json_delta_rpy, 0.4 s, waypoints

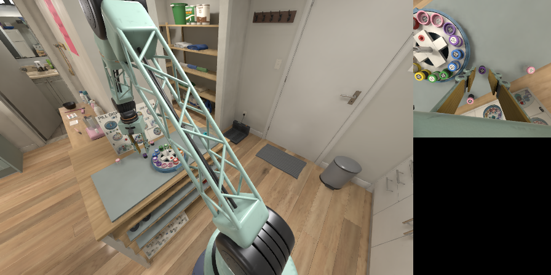R 822 -8 88, -1 0 -100, 58 81 -1, 42. Base. Camera 41 150 746, 55 -54 -64, -70 -71 0

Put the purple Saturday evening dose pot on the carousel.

{"arm": {"position": {"x": -0.5, "y": 0.4, "z": -32.4}, "rotation": {"roll": -0.2, "pitch": -0.6, "yaw": 0.0}}}
